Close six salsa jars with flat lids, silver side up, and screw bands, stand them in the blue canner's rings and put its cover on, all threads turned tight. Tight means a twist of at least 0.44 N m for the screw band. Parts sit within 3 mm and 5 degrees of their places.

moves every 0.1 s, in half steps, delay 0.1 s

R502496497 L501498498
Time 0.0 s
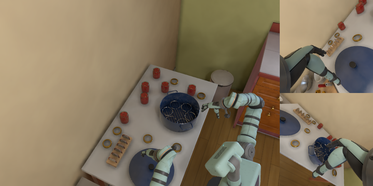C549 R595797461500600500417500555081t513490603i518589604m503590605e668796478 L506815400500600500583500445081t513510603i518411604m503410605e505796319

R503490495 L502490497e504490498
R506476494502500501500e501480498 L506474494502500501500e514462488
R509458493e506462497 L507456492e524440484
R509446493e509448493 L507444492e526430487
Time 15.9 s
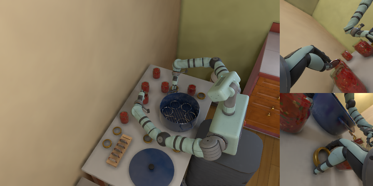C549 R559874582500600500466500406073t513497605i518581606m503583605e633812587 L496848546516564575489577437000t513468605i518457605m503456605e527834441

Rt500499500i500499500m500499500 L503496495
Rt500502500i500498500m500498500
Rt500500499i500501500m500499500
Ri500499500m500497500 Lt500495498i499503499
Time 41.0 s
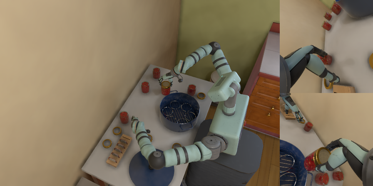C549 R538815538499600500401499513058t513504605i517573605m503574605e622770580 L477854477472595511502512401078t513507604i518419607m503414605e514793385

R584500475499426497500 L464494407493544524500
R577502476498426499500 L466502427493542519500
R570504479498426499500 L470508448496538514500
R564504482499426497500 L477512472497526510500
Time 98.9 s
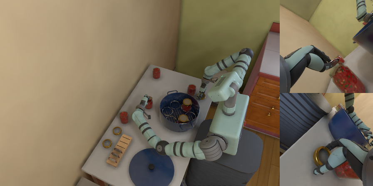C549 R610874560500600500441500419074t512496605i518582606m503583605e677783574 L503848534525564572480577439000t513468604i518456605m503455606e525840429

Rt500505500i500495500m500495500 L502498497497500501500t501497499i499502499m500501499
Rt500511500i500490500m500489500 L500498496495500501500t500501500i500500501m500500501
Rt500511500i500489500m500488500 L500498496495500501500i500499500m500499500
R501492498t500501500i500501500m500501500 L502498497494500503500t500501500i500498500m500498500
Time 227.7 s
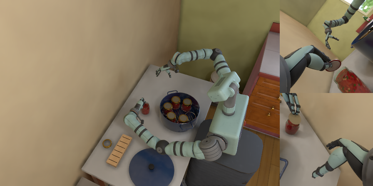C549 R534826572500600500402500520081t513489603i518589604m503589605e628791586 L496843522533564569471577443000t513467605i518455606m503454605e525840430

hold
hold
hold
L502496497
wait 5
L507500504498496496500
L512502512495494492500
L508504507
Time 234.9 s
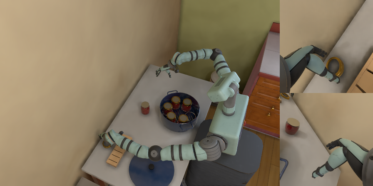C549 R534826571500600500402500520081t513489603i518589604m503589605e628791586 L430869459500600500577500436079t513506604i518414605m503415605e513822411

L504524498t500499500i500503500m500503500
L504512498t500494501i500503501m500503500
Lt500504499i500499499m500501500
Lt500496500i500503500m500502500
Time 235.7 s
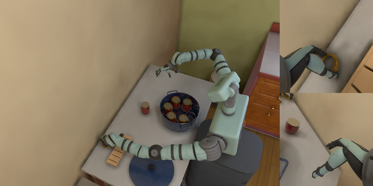C549 R534826571500600500402500520081t513489603i518589604m503589605e628791586 L430874459500600500577500436066t513498606i518420606m503419605e514823413

Lt500503499i500499500m500501500
Lt500495500i500506500m500506500
Lt500488500i500512500m500512500
Lt500488500i500511500m500512500
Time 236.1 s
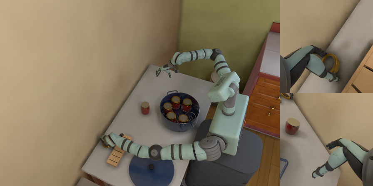C549 R534826571500600500402500520081t513489603i518589604m503589605e628791586 L430874459500600500577500436067t513501604i518421606m503422605e514823413

Lt500498500i500499500m500500499
Lt500488501i500504501m500501500
Lt501478499i499511500m500504499
Lt501475498i499516499m500508499
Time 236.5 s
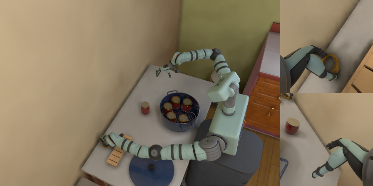C549 R534826571500600500402500520081t513489603i518589604m503589605e628791586 L430874459500600500577500436061t513497605i518424606m503424605e514823413

Lm501509499
Lt501475497i499517499m501511499
hold
L507484500
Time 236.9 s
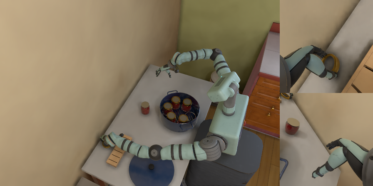C549 R534826571500600500402500520081t513489603i518589604m503589605e628791586 L430874459500600500577500436058t513496605i518425605m503425605e514823413

L511464502500502500500
L527448518500508500500
L551440544500514500500
L572444563500514500500e498496476
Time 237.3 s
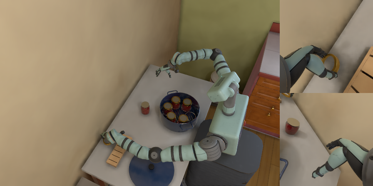C549 R534826571500600500402500520081t513489603i518589604m503589605e628791586 L435864464500600499573500431058t513496605i518425605m503425605e513822407

L580450573501514498500
L584456577501512498500
L587460581501512498500
L587462581501512498500
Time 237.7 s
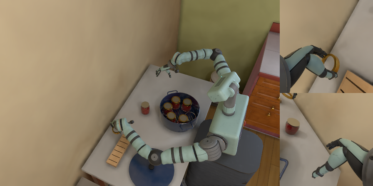C549 R534826571500600500402500520081t513489603i518589604m503589605e628791586 L453855481500600499566500425058t513496605i518425605m503425605e513821406

L586466583501510498500
L586468583501508498500
L587468581500510500500
L587470581500510500500
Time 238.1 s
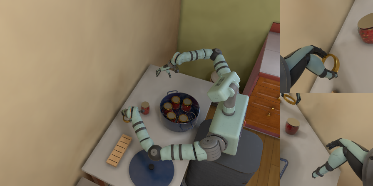C549 R534826571500600500402500520081t513489603i518589604m503589605e628791586 L471849499499600499561500420058t513496605i518425605m503425605e513820414

L586474583501510498500
L584478582503512499500
L582484578502514501500
L572494568500514500500
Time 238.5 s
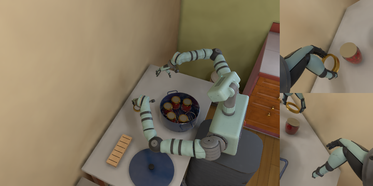C549 R534826572500600500402500520081t513489603i518589604m503589605e628791586 L489845518499600500553500415058t513496605i518425605m503425605e515818427

L557504552501512498500
L538512534501510498500
L520516514500508500500
L508512502502506501500
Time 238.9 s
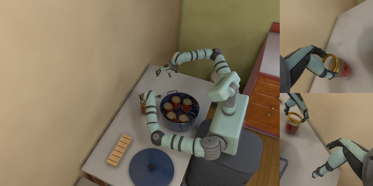C549 R534826572500600500402500520081t513489603i518589604m503589605e628791586 L498847527500600499547499412058t513496605i518425605m503425605e518819434

L503504499
hold
L502496497
hold
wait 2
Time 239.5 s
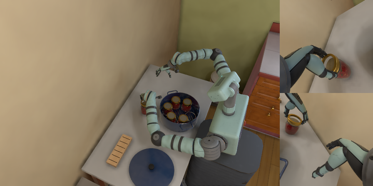C549 R534826572500600500402500520081t513489603i518589604m503589605e628791586 L498848527500600500545500411058t513496605i518425605m503425605e518820434

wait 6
L504504489510500506500
L507508483520500514500
L506510485520500514500
L505508491515500511500
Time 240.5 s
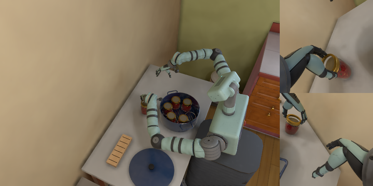C549 R534826572500600500402500520081t513489603i518589604m503589605e628791586 L499850526493599509545511411058t513496605i518425605m503425605e517826428

L501506498509500505500
L497504505500500500500
L496504507493500496500
L495502504489500491500
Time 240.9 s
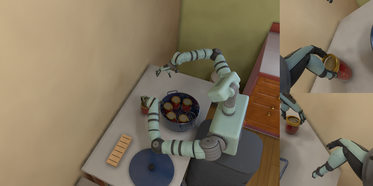C549 R534826572500600500402500520081t513489603i518589604m503589605e628791586 L498852526490599513545516412058t513496605i518425605m503425605e518827428

L496502502487500487500
L499500502485500486500
L502502497487500490500
L503500495491500495500
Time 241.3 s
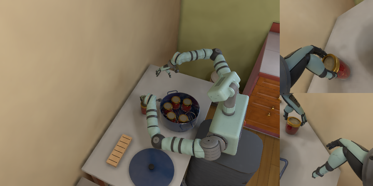C549 R534826572500600500402500520081t513489603i518589604m503589605e628791586 L498853527500600502546502411058t513496605i518425605m503425605e518823433

hold
hold
hold
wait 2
L498498496
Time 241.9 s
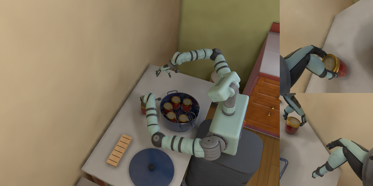C549 R534826572500600500402500520081t513489603i518589604m503589605e628791586 L498853527501600500546499411058t513496605i518425605m503425605e519823433

hold
L499496495t500475497m501510499
hold
hold
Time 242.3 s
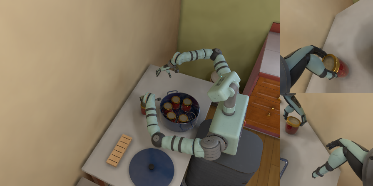C549 R534826572500600500402500520081t513489603i518589604m503589605e628791586 L498853526501600500546499411058t512496605i518425605m503425605e518822433

hold
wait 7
R498488492500484500500t500503501i500497501m500496500 Lt500487500i500508500m500505500
R491480483500466500500 Lt500501500i500501500m500501500
R475486467500450500500t500503501 L502494497i500499500m500499500
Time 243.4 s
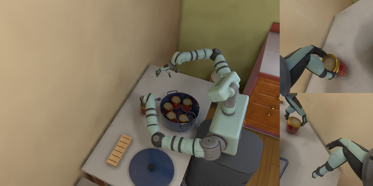C549 R534825571500600500401500511081t513491603i518587605m503587605e627791586 L498853526501600500546499411059t512496605i518425605m503424605e518822433

R460498449500438500500 L501490498t500501500i500498500m500498500
R449512433500434500500 L501470498t500501500i500498500m500497500
R440522421499434502500 L499454495503500495500t500502500i500497500m500497500
R435530413499436502500 L488464486522498478500t500508500i500492500m500492500
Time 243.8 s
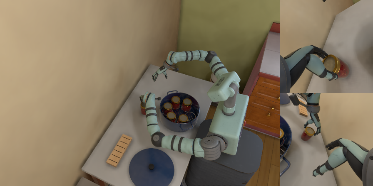C549 R526826561501600500404501472081t513493604i518586605m503586605e617796585 L498851526501600500546499411064t512499605i518423605m503422605e518821434

R434534410502440501500 L473482475541498462500t501511499i500491500m500489500
R433538409502438501500 L458502461546498453500i500492499
R434540415501436503500 L447516455543496451500
R442540424499436502500 L443526455538496451500
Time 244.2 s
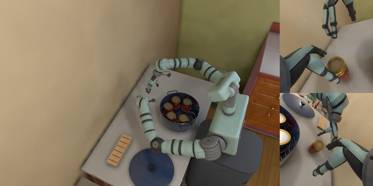C549 R511834543501600500428501430080t513493604i518586605m503586605e596804575 L493847523525594523548509413081t513509604i518413605m503412605e517827425

R453538438500438500500 L444532458534496450500
R466534455501444503500 L456540465530496446500
R481530470501452503500 L475546479527496439500
R491524483502466501500 L511548504522498439500
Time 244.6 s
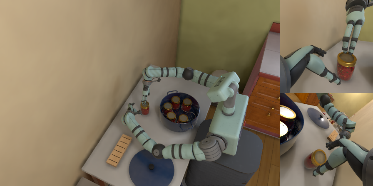C549 R499844528501600499472500404080t513493604i518586605m503586605e574808552 L481855514560564549556510418081t513510603i518411604m503411605e521836424

R500514493502478501500 L544550528516498445500
R505506499 L562540541509498466500
L564528542
R504496500 L552518533
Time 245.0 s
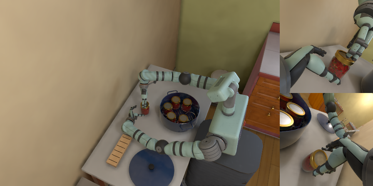C549 R498847526501600500486500401080t513493604i518586605m503586605e571808546 L488863519576535555558501419081t513510603i518411604m503411605e526840431

R504496498500500500500 L538512522500500500500
R504496498 L522504510
hold
hold
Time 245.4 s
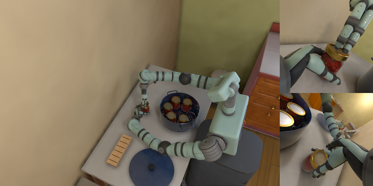C549 R498847526501600500486500401080t513493604i518586605m503586605e571808546 L496867525576535555558500419081t513510603i518411604m503411605e529845431

hold
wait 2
R507496500 L505494499
hold
hold
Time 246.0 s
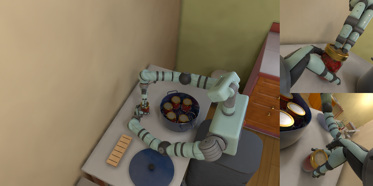C549 R499847527501600500486500401080t513493604i518586605m503586605e571808547 L497866525576535555558500419081t513510603i518411604m503411605e529845431

hold
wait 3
R504510498t500503500i500499500m500497500 L506498501t500494501i500505501m500503500
R500522496499498502500t500504501m500499500 L509500505t500488501i500510501m500508500
R500526496t500512502i500494502m500496501 Lt500485501i500513501m500512500
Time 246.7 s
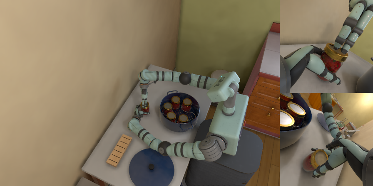C549 R498849526500600500486500401077t513495604i518585605m503584605e571809546 L497867526576535555558500419081t513507604i518415605m503412605e530846432

R500522496t500502500i500499500m500499500 Lt500488500i500511500m500512500
R503512495502500501500t500508501i500495501m500497500 L504496498t500501500i500509500m500512500
Rt500495499i500502499m500500499 Lt500493500i500503500m501500500
Ri500501499m500501500 Lt500480500i499507501m501500500
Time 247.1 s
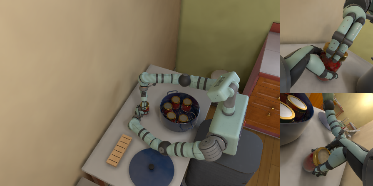C549 R497853526500600500487500401069t513501605i518582606m503582605e570811544 L497867526576535555558500419062t513499604i518425605m503424605e530846432

Rm500501500 Lt501470498i499511501m500502500
Rt500501499i500499499m500496500 Lt501475498i499514500m500506500
R505496499500504500500t500508500i500493500m500490500 Lt501476497i500519499m500510499
R505496499500510500500t500512500i500488500m500488500
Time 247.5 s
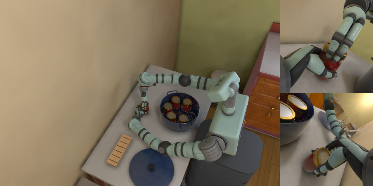C549 R498853526500600500487500401070t513498604i518581605m503580605e571811545 L497867526576535555558500419060t513494605i518423606m503422605e530846432

R504496498500520500500t500503500i500497500m500499500 Lm500509499
R504496498500536500500t500509501i500496501m500499500e527510541 Li499517499
R504498500500566500500t501520500i499491501m500495500
R504498500499592502500t502525498i499486500m500492499
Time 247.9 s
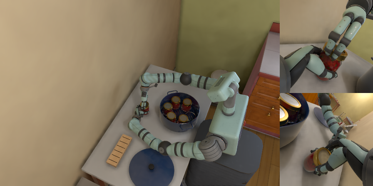C549 R498853525500600500471500404061t512502605i518575605m504576605e575813551 L497867526576535555558500419059t513495605i518424606m503423605e530846432

R504498498499604502500i499485499m500491499
R502498497499606502500t503523497i499484499m500490499
R501498498499606502500
R501498498499606502500
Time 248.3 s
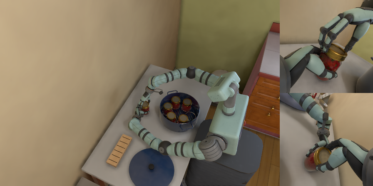C549 R498853525500600500409500458058t512506605i518575606m503576605e586809566 L498867526576535555558500419059t513495605i518424605m503423605e530846432

R501498498500606500500
R500496500500606500500
R500496500500608500500
R500498500500608500500e446472434
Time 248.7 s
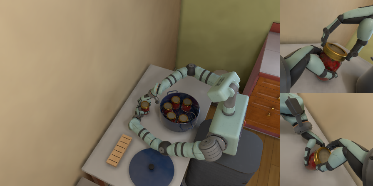C549 R498853525500600499406500535057t513506605i518576606m503577605e579803560 L498867526576535555558500419060t513495605i518424605m503423605e530846432

R502498501503608499500
R502496501503608499500
R503496499501606498500
R503496499501600498500t499522498i499483499
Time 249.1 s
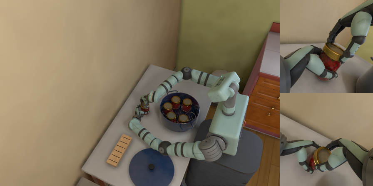C549 R497854525499600499461501592058t515506605i518576606m503576605e569798542 L498867526576535555558500419060t513496605i518424605m503423605e530846432

R504496500503562499500
R505496499503522499500 Lt502475497m500507500
hold
hold
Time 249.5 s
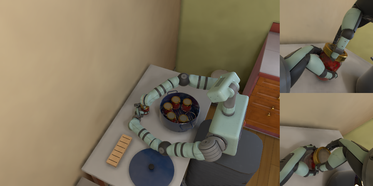C549 R497854525499600500498500600058t515505605i518575605m503576605e565798534 L498867526576535555558500419060t513496605i518425605m504423605e530846432

R504496500500500500500t498523497
hold
hold
hold
R505496499501498498500t498520498i499486499m500492499
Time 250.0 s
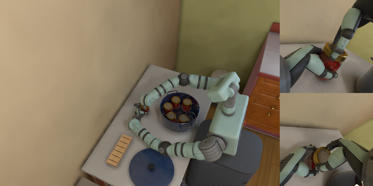C549 R497854526498600500498500600058t514505605i518575605m503576605e566798534 L498867526576535555558500419060t513496605i518425605m504423605e530846432

R505496499501496498500t499508500i500494500m500497500
R505496499499492497500t500499500i500501500m500501500
R505496499499490497500t500499500i500501500m500501500
R504496500500480500500t499498500i500501500m500502500
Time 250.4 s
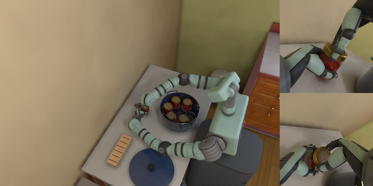C549 R497854525499600500494500600061t516504605i518577605m503577605e566798534 L498867526576535555558501419060t513496605i518425605m504423605e530846432

R504496500500464500500t499498500i500501500m500502500
R504496500500434500500t499495500i500504500m500504500
R503496499500408500500t498492500i499507500m500506500
R504496500500398500500t498494500
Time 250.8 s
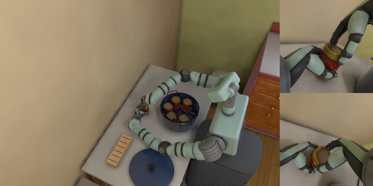C549 R497854525500600500448500586072t514498605i518582605m503581605e571799548 L497867526576535555558500419059t513495605i518424605m503423605e530846432

R504496500500396500500i499502500
R503496499500394500500
R503498499500394500500i500499500
R503498499500394500500
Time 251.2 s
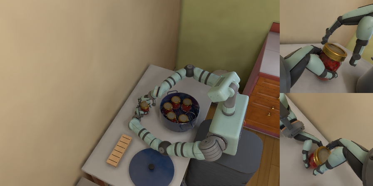C549 R498854525500600500403500523077t513495605i517584605m503584605e582805563 L497867526576535555558500419059t513495605i518424605m503423605e530846432

R502496501499394502500
R501496503499396502500
R502498501500396500500
R500498500498394499500
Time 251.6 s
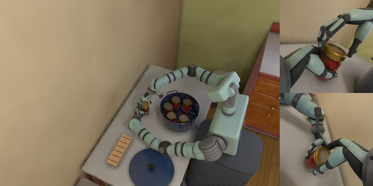C549 R498854526500600501416500446077t513495605i518584605m503584605e585811565 L498867526576535555558500419059t513495605i518424605m503423605e530846432

R500496500498396499500
R501496498499400502500
R502496497501406503500
R505498496502434501500
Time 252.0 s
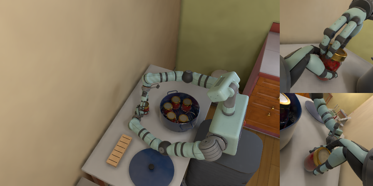C549 R497854526500600499467499406077t513495605i518584605m503584605e577813555 L497867526576535555558500419059t513495605i518424605m503423605e530846432

hold
hold
hold
R505496499500500500500
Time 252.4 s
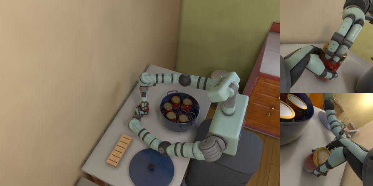C549 R498854526499600500487500401077t513495605i518584605m503584605e571811545 L497867526576535555558500419059t513495605i518424605m503423605e530846432

R505496499i500499500m500499500
R504496498500502500500t500506500i500493500m500493500
R503496499500506500500t500511500i500488500m500488500
R503498499502518501500t499510500i500488500m500488500
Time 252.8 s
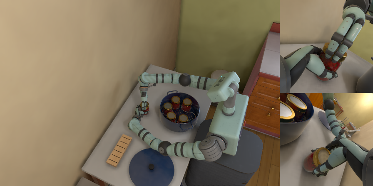C549 R497853526500600499485499401064t513501605i517577605m504578605e571811545 L497867526576535555558500419059t513495605i518424605m503423605e530846432

R504498500502530501500i500495500m500495500
R504496500500556500500t501504500m500499500 Lt503475497i500516500m499507499
R503498502500586500500t502515500i500491500m500496499e553502575
R504498500500602500500t503524499i499485499m500492499
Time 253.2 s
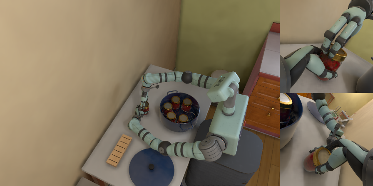C549 R497854526500600501446501416060t512502605i518574605m504575605e580813559 L497867526576535555558500419059t513495605i518424605m503422605e530846432

R504496498499606502500t503524499i499484499
R502496497499606502500t503525498i499481499m500489499
R502498497497606501500
R502498497499608502500
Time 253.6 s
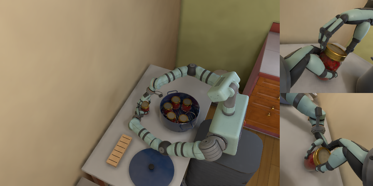C549 R497854525500600500402500480058t512504605i518574605m503575605e585805566 L498867526576535555558500419059t514495605i518424606m503422605e530846432

R501498498499608502500t504524497i499481498
R501498498500608500500
R501498498500608500500
R503496499502606501500
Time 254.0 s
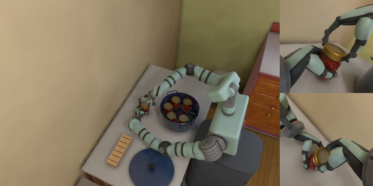C549 R497854526500600499418501557058t513504605i518575605m503575605e577799557 L498867526576535555558500419059t514495605i518424606m503423605e530846432

R503496499503606499500
R503496499501608498500
R503496499501606498500
R504496498502574501500
